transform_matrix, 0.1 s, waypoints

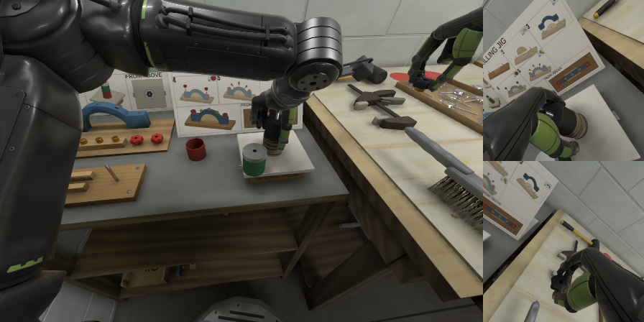R 543 -332 169, -1 -1 -100, 98 22 -1, 27, tips 15 25 125, 24 68 126, 7 66 125, -10 43 55, -22 42 50. L 474 -28 55, 0 0 -100, -94 -34 -1, 69, tips 15 -5 124, 21 -89 126, 4 -89 126, -12 -89 122, -28 -90 109. Base. Head 7 45. Camera 103 8 321, 71 9 -70, 12 -99 0
right matrix: -0.219 0.976 -0.009 0.543 0.976 0.219 -0.005 -0.332 -0.003 -0.010 -1.000 0.169; gripper: 0.027; thumb: 0.015 0.025 0.125; index: 0.024 0.068 0.126; middle: 0.007 0.066 0.125; ring: -0.010 0.043 0.055; little: -0.022 0.042 0.050
left matrix: 0.344 -0.939 0.005 0.474 -0.939 -0.344 0.003 -0.028 -0.001 -0.005 -1.000 0.055; gripper: 0.069; thumb: 0.015 -0.005 0.124; index: 0.021 -0.089 0.126; middle: 0.004 -0.089 0.126; ring: -0.012 -0.089 0.122; little: -0.028 -0.090 0.109
base: 0.000 0.000 0.000
head: 0.120 0.777

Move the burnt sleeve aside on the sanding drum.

right matrix: -0.219 0.976 -0.009 0.543 0.976 0.219 -0.004 -0.332 -0.002 -0.010 -1.000 0.169; gripper: 0.013; thumb: 0.017 0.041 0.121; index: 0.023 0.058 0.124; middle: 0.007 0.059 0.123
left matrix: 0.339 -0.941 0.011 0.474 -0.941 -0.339 0.003 -0.029 0.001 -0.012 -1.000 0.050; thumb: 0.015 -0.004 0.124; index: 0.022 -0.089 0.126
